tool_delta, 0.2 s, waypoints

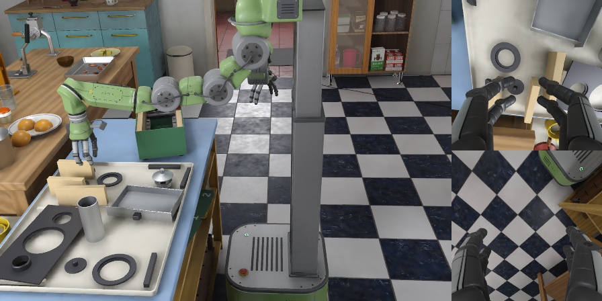R 147 980 2288, 0 100 0, -76 0 -65, 126, tips 18 -74 147, 18 74 147, -18 74 147, -18 -74 147. L -533 826 1463, 1 100 1, 0 1 -100, 38, tips 18 27 147, 18 -27 146, -18 -27 146, -18 27 146. Base. Camera 1756, -3 49 87, 100 5 0

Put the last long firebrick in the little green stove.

R500500500i500500500m500500500r500500500 L508555509500500502501t500500500i500500500m500500500r500501500 B500500500
